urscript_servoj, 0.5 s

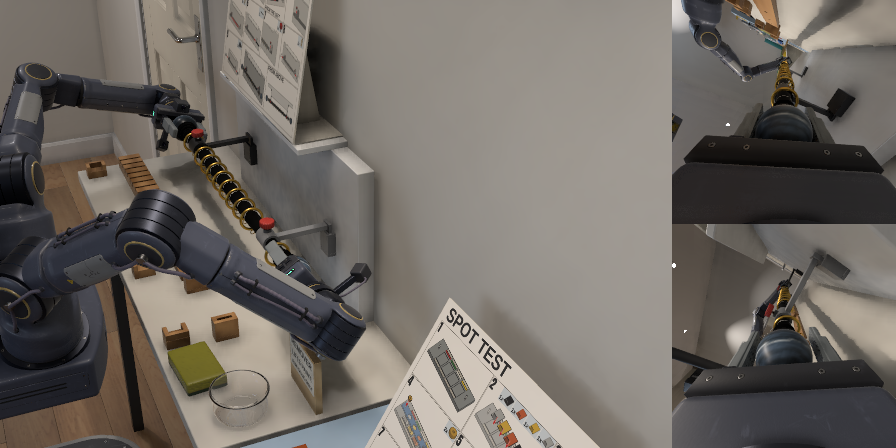R joints 44 44 11 73 48 108 109, 466 -308 147, -1 100 0, 55 1 -84, 70. L joints 70 57 61 74 19 94 -88, 459 318 148, 1 -100 -1, 95 1 -32, 59. Torso joints 405. Base. Camera 32 -1609 954, 33 82 -47, 92 -38 -2
servoj([0.7658, 0.7708, 0.1895, 1.2696, 0.8322, 1.8857, 1.9094]) # right
rq_move(92) # right
servoj([1.2188, 0.9930, 1.0578, 1.2830, 0.3330, 1.6450, -1.5417]) # left
rq_move(118) # left
set_torso([0.405])
set_base([0.000, 0.000, 0.0000])

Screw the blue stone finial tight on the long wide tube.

servoj([0.8879, 0.7996, 0.4040, 1.2711, 0.7289, 1.8177, 0.9351]) # right
rq_move(136) # right
servoj([1.2882, 1.1551, 1.3360, 1.2805, 0.1104, 1.6091, -2.3911]) # left
rq_move(92) # left
set_base([0.000, 0.000, -0.0003])
